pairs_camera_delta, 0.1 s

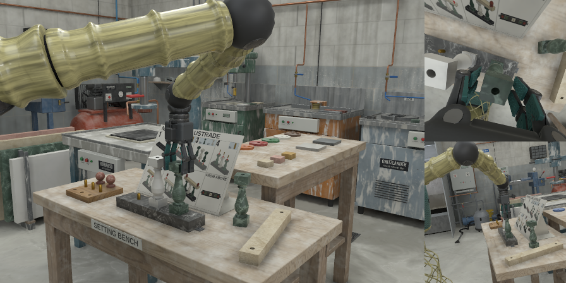R -109 81 1280, -3 98 18, 77 14 -62, 66. Base. Camera 1271, 1 -98 -19

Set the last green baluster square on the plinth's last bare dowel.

position x=+0 y=-5 z=-1 rotation rx=+0.1 ry=+0.0 rz=-0.1 | base forward=+0 left=+0 turn_left=+0.0
